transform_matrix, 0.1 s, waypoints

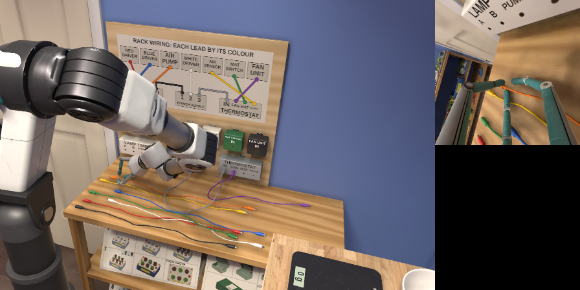R 611 49 766, 35 65 -67, -32 -59 -74, 19, tips 0 -14 200, 16 8 199, -16 8 199. Base. Camera -521 -508 1629, 86 12 -50, 17 -99 4
matrix: 0.880 -0.320 0.350 0.611 -0.474 -0.589 0.654 0.049 -0.003 -0.742 -0.670 0.766; gripper: 0.019; thumb: 0.000 -0.014 0.200; index: 0.016 0.008 0.199; middle: -0.016 0.008 0.199
base: 0.000 0.000 0.000

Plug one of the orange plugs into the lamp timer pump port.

matrix: 0.879 -0.320 0.354 0.608 -0.477 -0.591 0.651 0.049 0.001 -0.741 -0.672 0.762; gripper: 0.009; thumb: 0.000 -0.006 0.200; index: 0.010 0.006 0.200; middle: -0.011 0.006 0.200
